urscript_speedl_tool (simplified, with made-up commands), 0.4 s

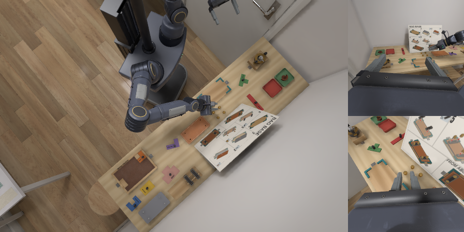R 255 1145 171, 74 67 5, 6 0 -100, 22. L 288 961 620, 46 23 -86, -88 4 -47, 110. Base. Camera 1256, 1 100 10, 100 -1 0

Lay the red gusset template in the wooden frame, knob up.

right: speedl(in_tool([0.001, -0.001, 0.001, 0.00, 0.00, 0.00]), a=5)
right: rq_move(205)
left: speedl(in_tool([-0.001, -0.002, 0.000, 0.00, 0.00, 0.00]), a=5)
left: rq_move(0)
set_base([0.089, 0.064, 0.295])
